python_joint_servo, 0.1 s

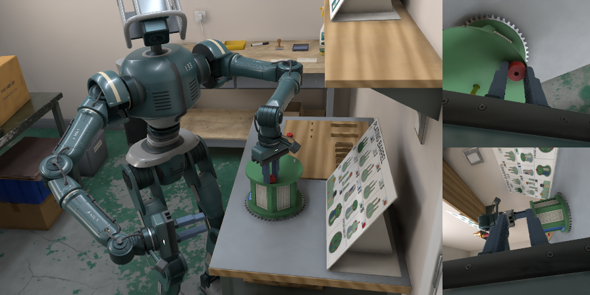R joints 65 54 -85 64 3 66 -22, 564 -239 186, 27 96 -1, -1 -1 -100, 30. L joints 89 20 -91 81 -90 88 -119, 509 65 155, -1 0 -100, -1 -100 0, 25. Torso joints 451. Base. Camera 1310 -680 905, -71 50 -50, 62 78 -8
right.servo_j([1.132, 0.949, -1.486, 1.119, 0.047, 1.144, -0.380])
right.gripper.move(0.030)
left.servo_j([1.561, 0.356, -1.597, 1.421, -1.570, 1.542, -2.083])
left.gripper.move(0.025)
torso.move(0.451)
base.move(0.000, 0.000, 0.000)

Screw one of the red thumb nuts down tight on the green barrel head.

right.servo_j([1.132, 0.947, -1.486, 1.116, 0.047, 1.145, -0.380])
left.servo_j([1.560, 0.355, -1.595, 1.417, -1.576, 1.544, -2.551])
left.gripper.move(0.000)
